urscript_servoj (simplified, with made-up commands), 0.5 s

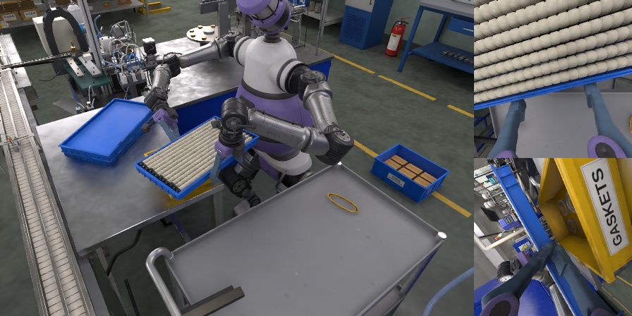R joints 80 15 -83 76 -52 31 -101, 565 141 1030, 10 94 -31, -67 -17 -72, 0. L joints 80 60 -58 93 93 -107 -41, 499 368 1040, 3 -16 -99, -97 -26 1, 100. Torso joints 202. Camera 885 1002 1699, -43 -64 -64, -83 56 0
right: servoj([1.4047, 0.2599, -1.4495, 1.3320, -0.9146, 0.5379, -1.7587])
right: rq_move(255)
left: servoj([1.4047, 1.0446, -1.0173, 1.6280, 1.6315, -1.8652, -0.7220])
left: rq_move(0)
set_torso([0.202])

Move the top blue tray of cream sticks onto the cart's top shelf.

right: servoj([1.4489, 0.0186, -1.5941, 1.3357, -1.0028, 0.2236, -1.5440])
left: servoj([1.3676, 1.2386, -0.9700, 1.5593, 1.6397, -1.9169, -1.1007])
